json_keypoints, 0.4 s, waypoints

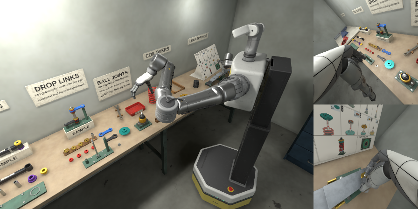R 282 -748 79, 0 1 -100, 23 -97 -1, 5, tips 17 36 123, 19 65 124, 7 48 68, -11 47 60. L 589 342 369, 0 0 -100, -67 -74 0, 104, tips 9 10 133, 25 -112 135, 6 -113 135, -11 -113 131. Base. Camera 28 1125 987, 41 -69 -60, -88 -48 -5
{"right": {"points": [282.0, -749.1, 199.2, 279.6, -736.0, 79.3, 285.3, -760.4, 79.1], "thumb": [17.1, 35.6, 122.8], "index": [18.9, 65.3, 123.9], "middle": [6.7, 48.4, 67.9], "ring": [-10.8, 46.8, 60.2]}, "left": {"points": [588.8, 341.3, 489.2, 547.1, 296.0, 369.1, 629.9, 387.8, 369.3], "thumb": [8.8, 9.9, 133.1], "index": [24.9, -112.4, 134.9], "middle": [6.5, -112.6, 135.3], "ring": [-11.3, -113.2, 131.3]}, "base": [0.0, 0.0, 0.000]}

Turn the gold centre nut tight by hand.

{"right": {"points": [283.8, -748.1, 198.0, 290.4, -739.9, 78.1, 277.6, -755.3, 78.0], "thumb": [18.0, 46.7, 118.3], "index": [20.2, 53.7, 118.3], "middle": [6.7, 48.0, 68.2], "ring": [-10.8, 46.1, 60.3]}, "left": {"points": [588.9, 341.2, 488.9, 547.1, 295.8, 368.8, 630.0, 387.6, 368.9]}, "base": [-0.1, -0.1, 0.000]}
